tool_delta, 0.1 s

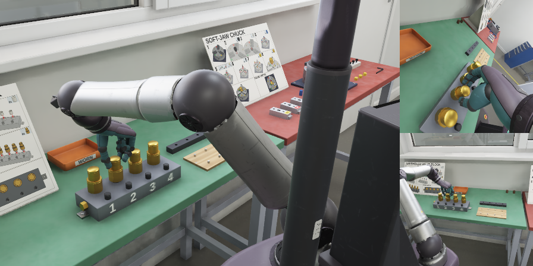R -204 543 931, 0 100 0, 56 0 83, 33, tips 14 22 124, 24 70 125, 6 71 126, -10 41 59, -22 41 54. Base. Camera 644, 1 44 90, 100 -2 0

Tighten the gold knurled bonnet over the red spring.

R499499501500500431499t501501500i500500500m500500500r500499504l500500503 B500500500
